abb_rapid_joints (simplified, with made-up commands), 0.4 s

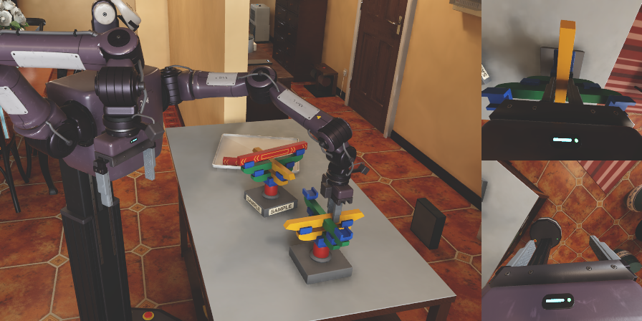R joints -6 146 26 104 -85 57 124, 409 -308 496, 0 1 -100, 0 -100 -1, 110. L joints 99 22 -124 47 -72 26 -14, 643 278 183, 1 0 -100, 75 -66 1, 21. Torso joints 811. Base. Camera 1013 -880 977, -46 76 -46, 85 53 2
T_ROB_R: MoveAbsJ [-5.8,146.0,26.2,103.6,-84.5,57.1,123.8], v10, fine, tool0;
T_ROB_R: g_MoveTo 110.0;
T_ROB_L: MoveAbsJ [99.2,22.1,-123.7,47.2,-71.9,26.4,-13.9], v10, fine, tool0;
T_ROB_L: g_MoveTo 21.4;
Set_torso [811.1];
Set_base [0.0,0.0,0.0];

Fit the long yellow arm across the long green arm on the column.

T_ROB_R: MoveAbsJ [-5.7,146.1,26.1,103.5,-84.6,57.1,123.6], v10, fine, tool0;
T_ROB_L: MoveAbsJ [99.3,21.7,-123.7,47.0,-72.1,26.4,-13.9], v10, fine, tool0;
T_ROB_L: g_MoveTo 33.4;
